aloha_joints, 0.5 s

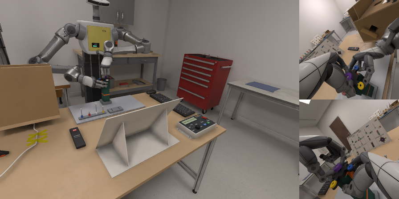R joints 10 48 -33 118 65 -19 59, 562 -138 179, 0 95 -31, 100 0 0, 39, tips 14 22 134, 26 77 136, 7 77 135, -11 47 60. L joints 76 25 -83 112 39 -73 77, 560 -133 224, 0 1 -100, -84 55 1, 11, tips 17 -32 122, 18 -70 123, 7 -47 78, -11 -43 70. Torso joints 720. Base. Camera 1585 -525 557, -70 58 -42, 60 80 10
[1.320, 0.432, -1.450, 1.952, 0.675, -1.267, 1.342, 0.10, 0.017, -0.032, 0.122, 0.018, -0.070, 0.123, 0.007, -0.047, 0.078, -0.011, -0.043, 0.070, 0.168, 0.841, -0.573, 2.058, 1.127, -0.339, 1.028, 0.38, 0.014, 0.022, 0.134, 0.026, 0.077, 0.136, 0.007, 0.077, 0.135, -0.011, 0.047, 0.060, 0.720, 0.000, 0.000, 0.000]

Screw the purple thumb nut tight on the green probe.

[1.527, 0.533, -1.559, 1.801, 1.496, -0.642, 0.047, 0.00, 0.017, -0.041, 0.120, 0.020, -0.061, 0.119, 0.007, -0.047, 0.072, -0.011, -0.043, 0.064, 0.167, 0.843, -0.565, 2.066, 1.122, -0.347, 1.038, 0.23, 0.017, 0.053, 0.125, 0.023, 0.061, 0.132, 0.006, 0.062, 0.130, -0.011, 0.047, 0.060, 0.715, 0.000, 0.000, 0.000]
